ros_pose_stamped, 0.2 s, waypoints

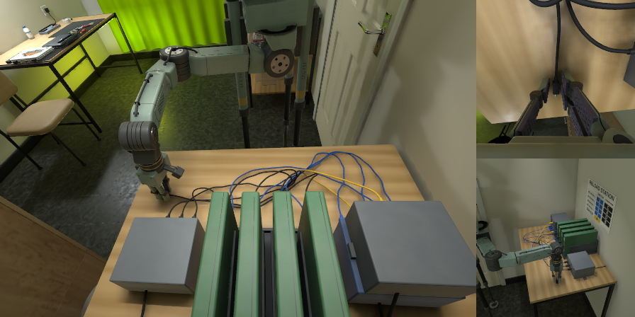R 642 -418 21, -3 -12 -99, 96 -29 0, 21. Camera 1054 -142 592, -67 -5 -74, 5 99 -11
pose: {position: {x: 0.6424, y: -0.4181, z: 0.0207}, orientation: {x: 0.801, y: 0.596, z: -0.049, w: 0.038}}
gripper: {position: 0.0209}

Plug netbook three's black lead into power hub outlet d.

pose: {position: {x: 0.6424, y: -0.4180, z: 0.0199}, orientation: {x: 0.796, y: 0.601, z: -0.050, w: 0.038}}
gripper: {position: 0.0000}
